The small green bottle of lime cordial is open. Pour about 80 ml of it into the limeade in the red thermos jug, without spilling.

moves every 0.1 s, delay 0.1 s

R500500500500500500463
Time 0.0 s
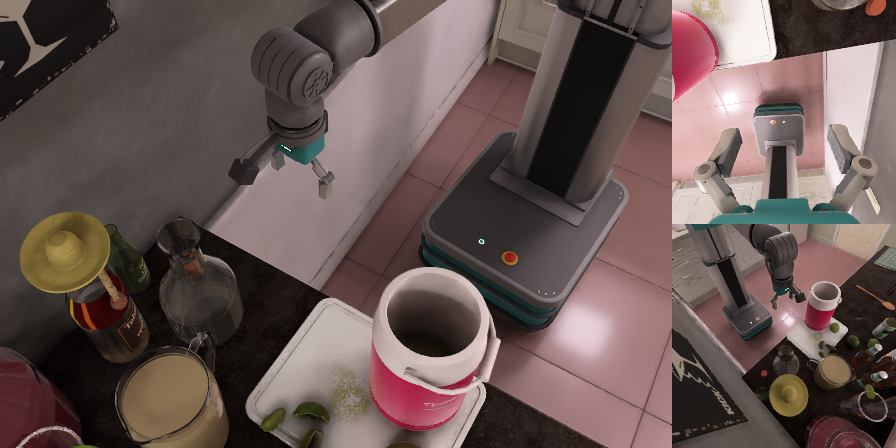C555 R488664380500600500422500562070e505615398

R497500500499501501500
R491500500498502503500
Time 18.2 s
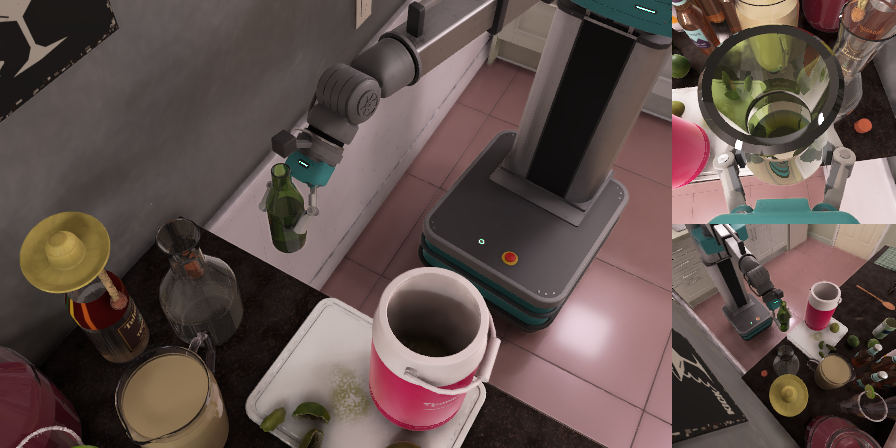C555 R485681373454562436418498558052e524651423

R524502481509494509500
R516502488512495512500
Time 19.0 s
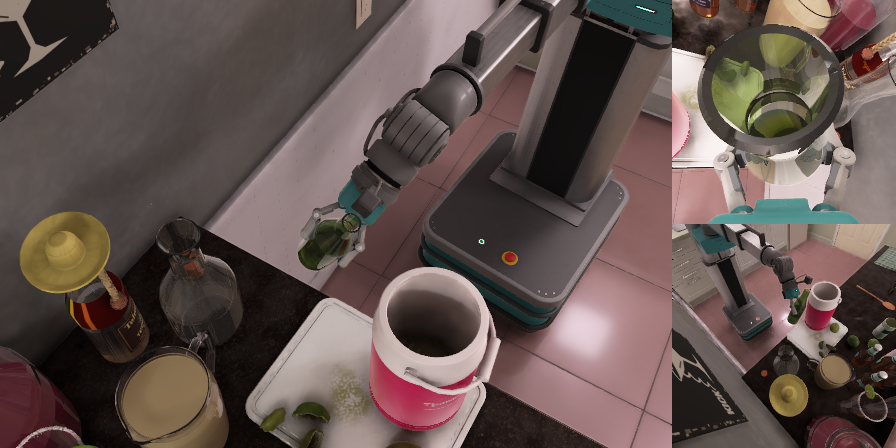C555 R497681363436561453423450540052e542651407

R511492491512499514500
R511491491511500514500
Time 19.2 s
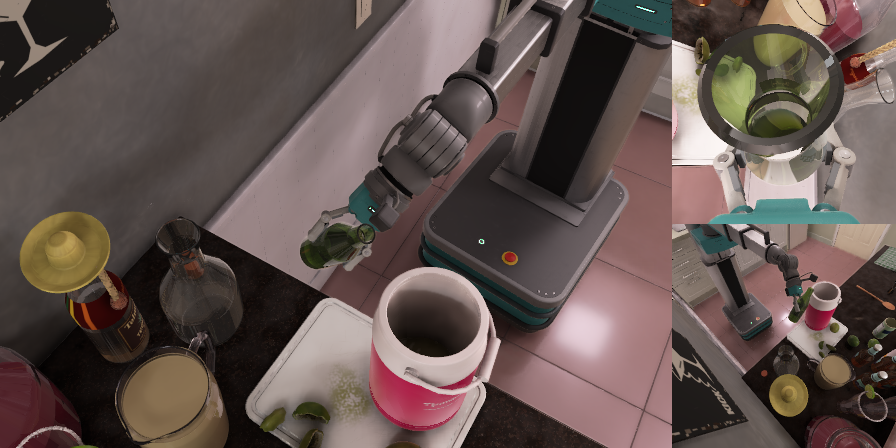C555 R499679361430558458429439535052e547651403

R512490491511500514500
R512488491512500514500
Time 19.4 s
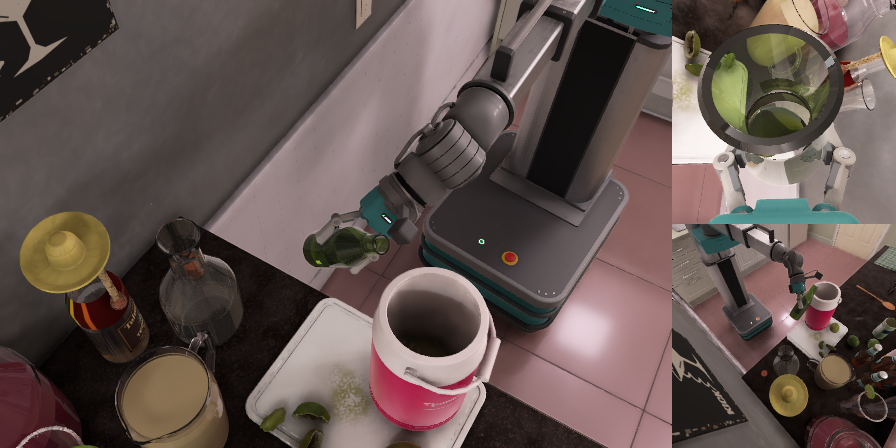C555 R501677359424554463436429529052e551651399

R513487489512500514500
R513486489511500514500
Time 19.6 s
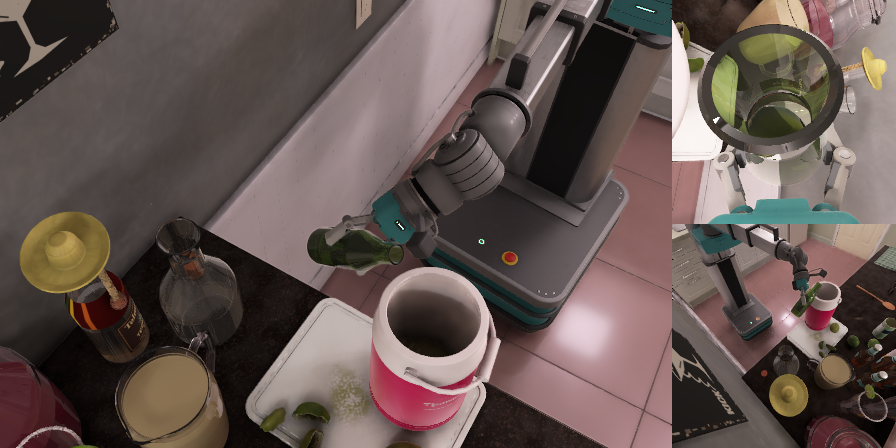C555 R504674357419548468444420522052e556651395

R513486490511500513500
R511488491509500511500
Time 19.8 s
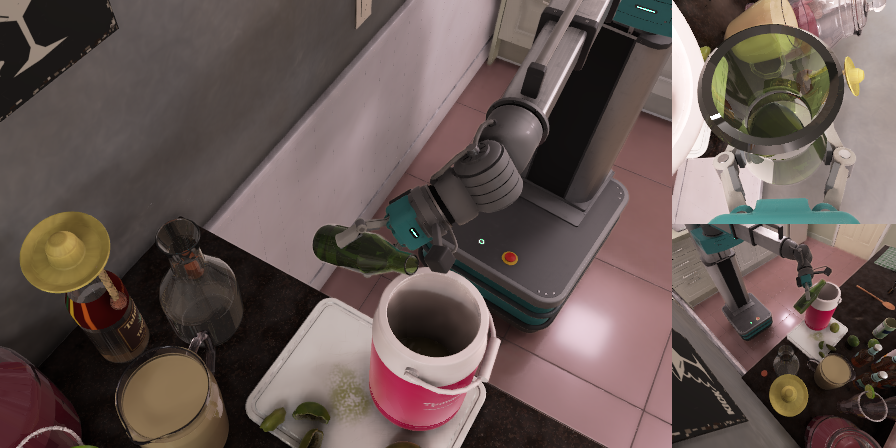C555 R507672354414542472452413515052e560651391

R509489492507500509500
R507492495505500506500
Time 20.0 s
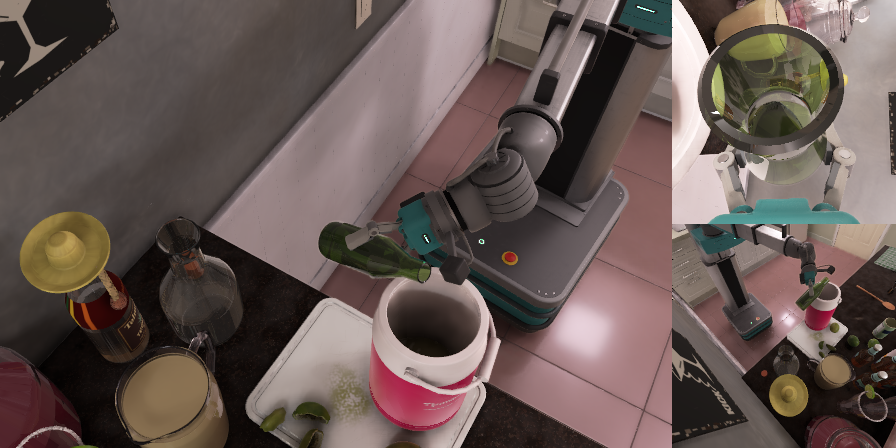C555 R509669353411538474459410510052e563651388

R504495497503500504500
R502497499502500502500
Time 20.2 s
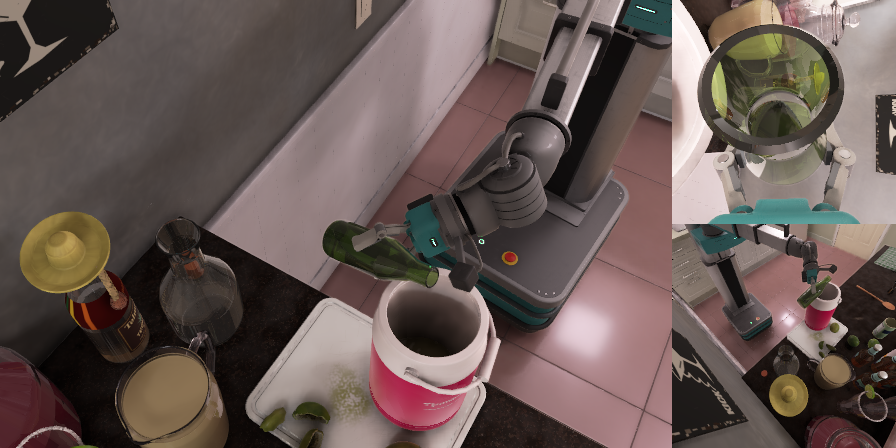C555 R510668352410536475461408507052e564651387

hold
hold
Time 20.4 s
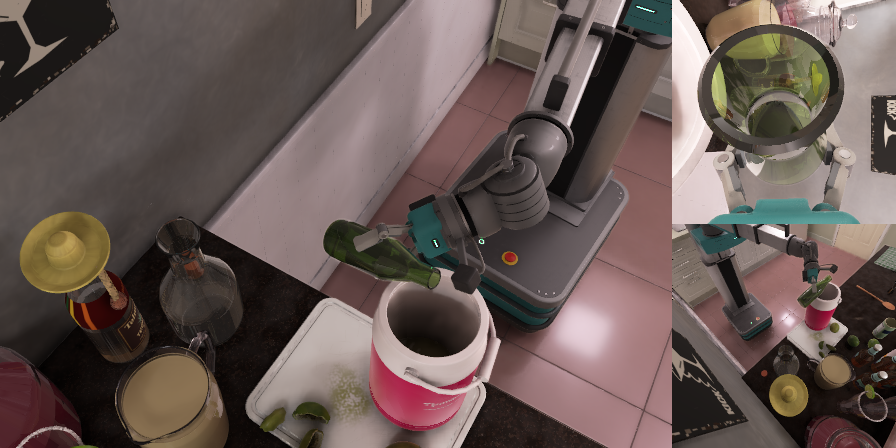C555 R510668352410535475462408507052e565651387

hold
R500499501506499502500
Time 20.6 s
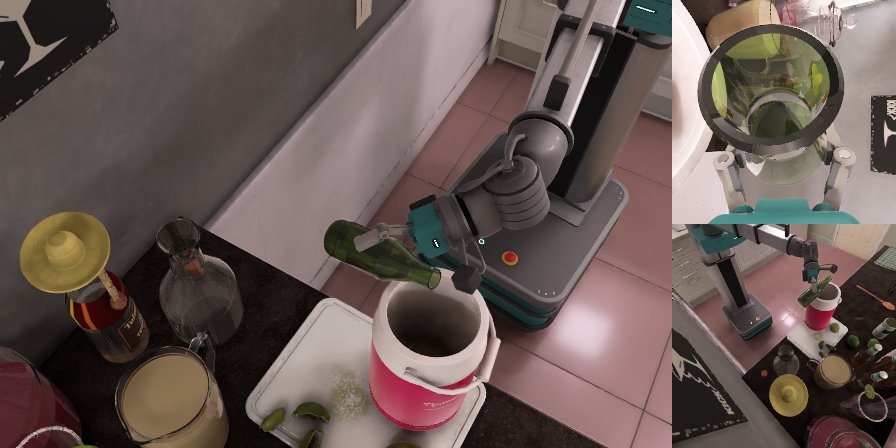C555 R510668352410535475462408507052e565651387

R501499500512498504500
R502498499513498504500
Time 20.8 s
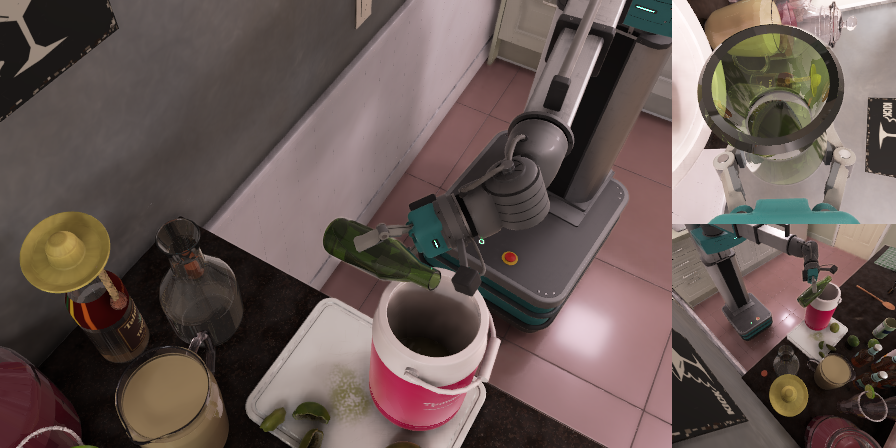C555 R510668352409535477464407498052e565651386

R501498499514498504500
R500498500514499504500
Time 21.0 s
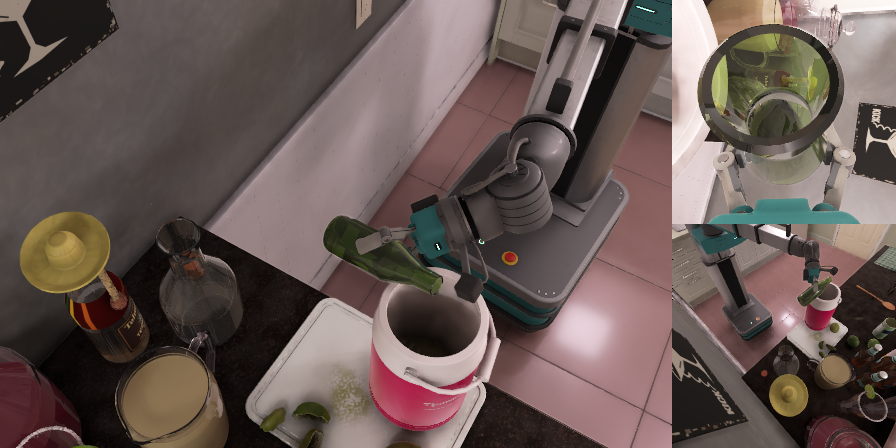C555 R511668351409535479467406487052e565651385

R500498501513499504500
R501498501511499503500
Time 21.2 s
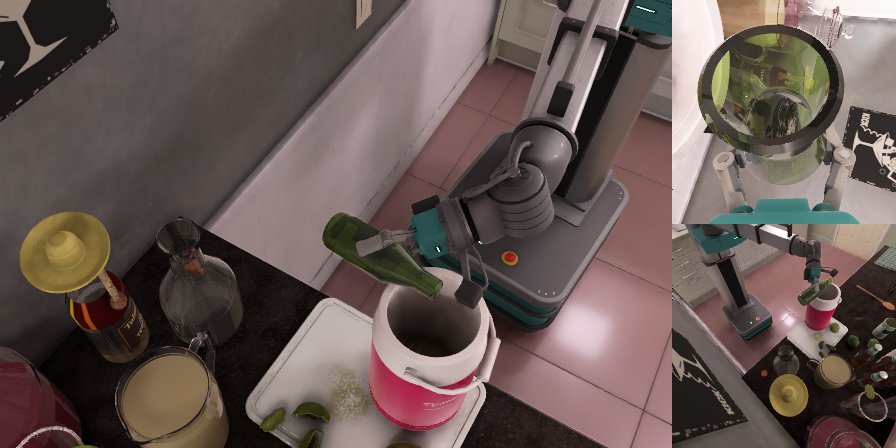C555 R510667351408534482470407478052e566651383

R500499501508500502500
R499499501506500501500
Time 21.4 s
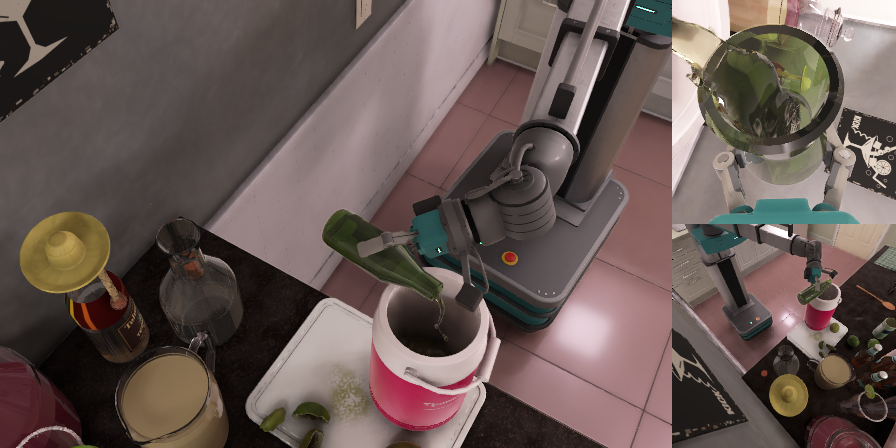C555 R510667352407534484472408472052e566651383

R499499501505500501500
R500498502505500502500
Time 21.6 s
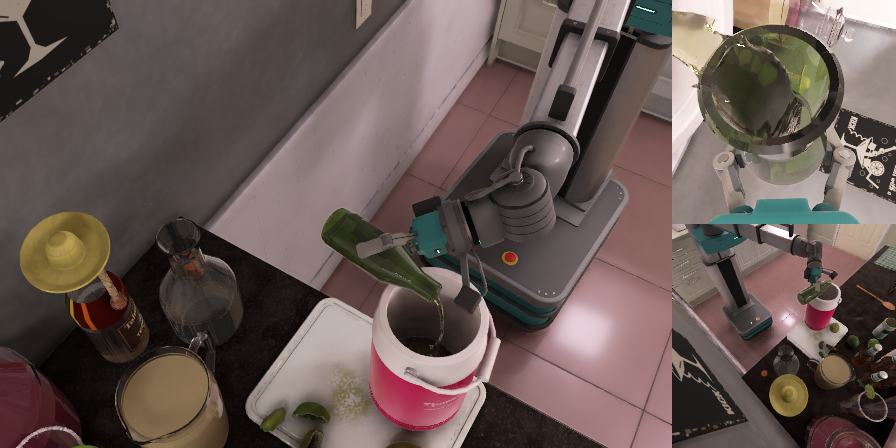C555 R510667352407533485472409468052e566651382

R500498502504500502500
R499498501504500501500
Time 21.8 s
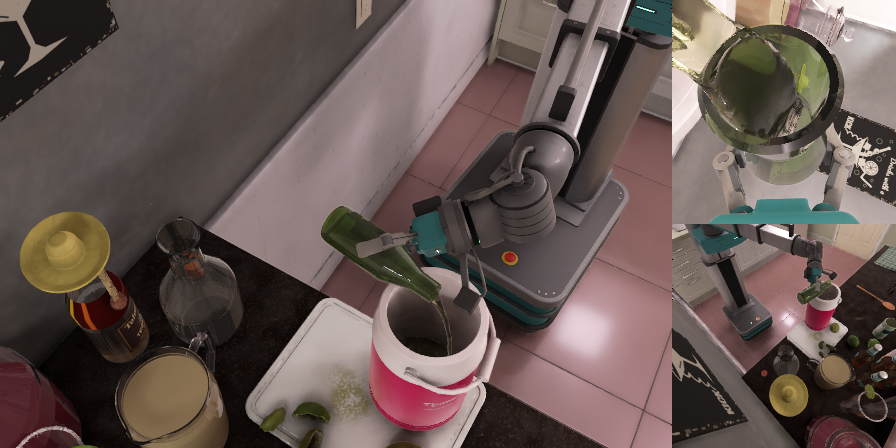C555 R510667352407533486474410465052e566651382

R499498501503500501500
R500498501503500501500
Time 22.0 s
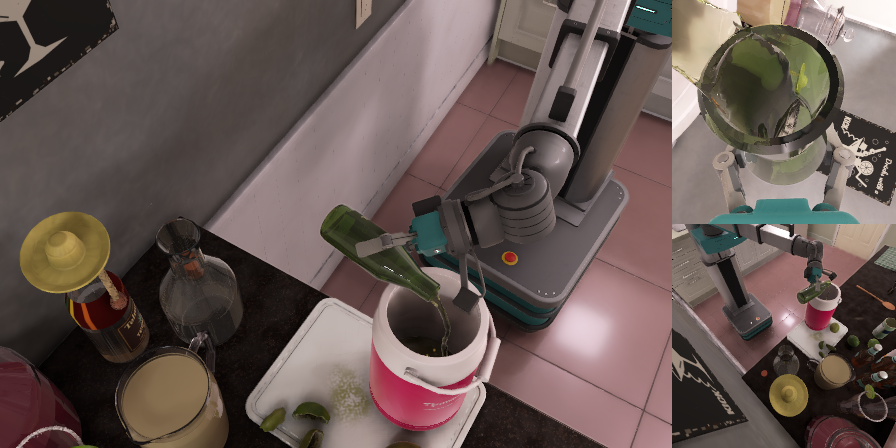C555 R510667352406532487474411463052e565651382

R500498501503500501500
hold
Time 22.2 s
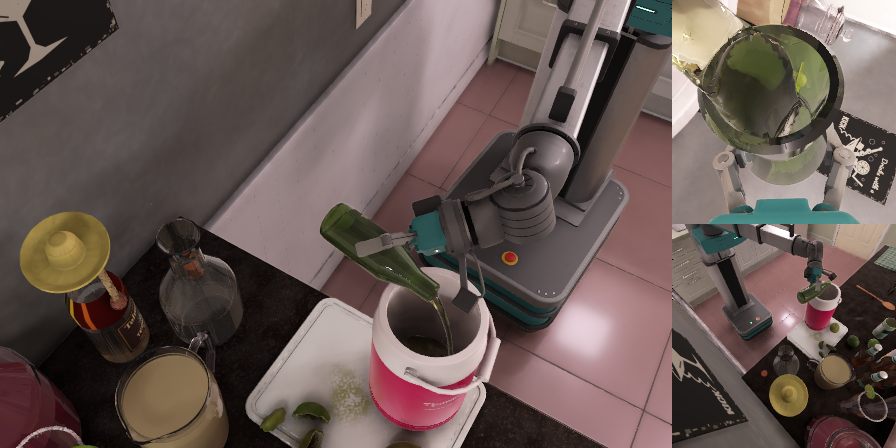C555 R510666352406532488475412460052e566651381

R500499501501500501500
hold
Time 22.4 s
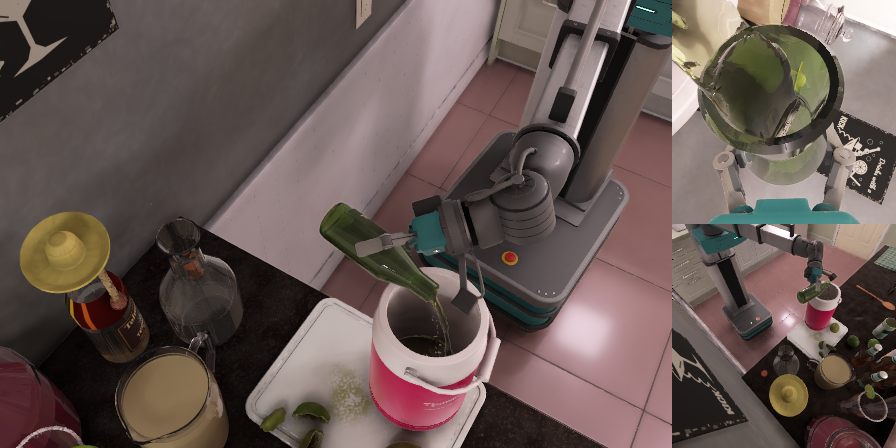C555 R510666352406531488476412460052e566651381

R500499500501500500500
R500500500
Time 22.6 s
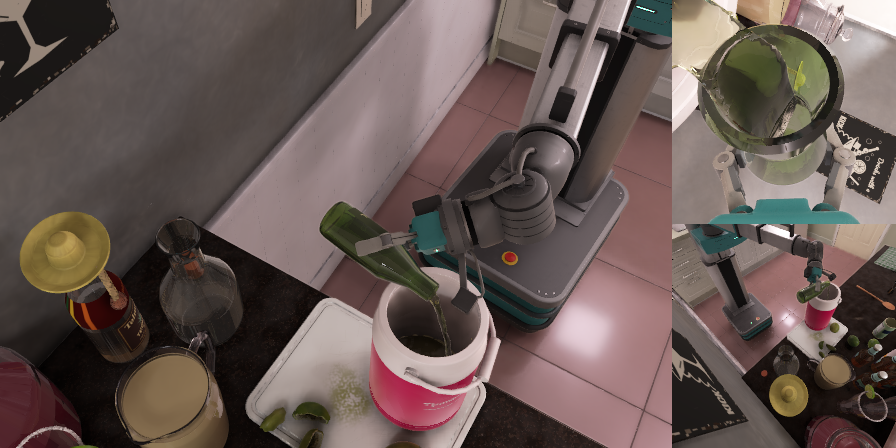C555 R510666352406531488476412459052e565651381

hold
hold
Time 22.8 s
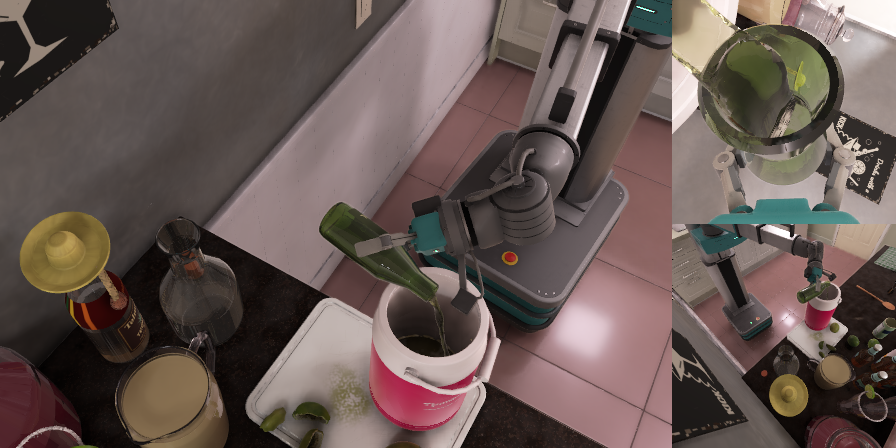C555 R509666352406532488476412459052e565651381

hold
hold
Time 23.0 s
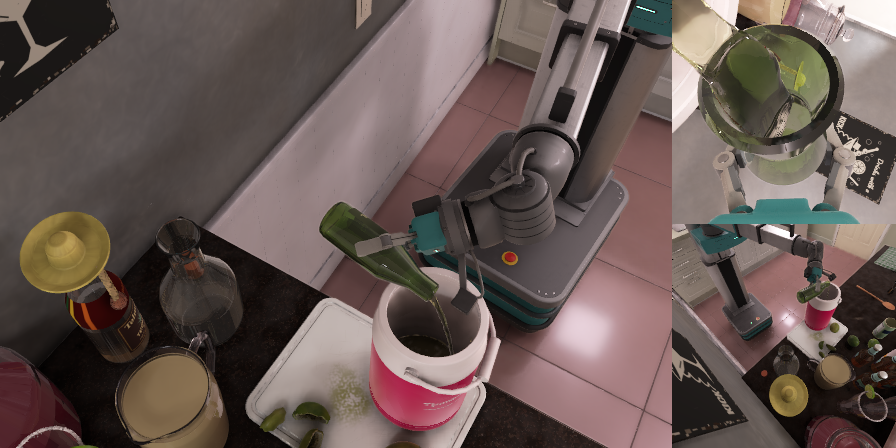C555 R510666352406532488476412459052e565651381

hold
hold
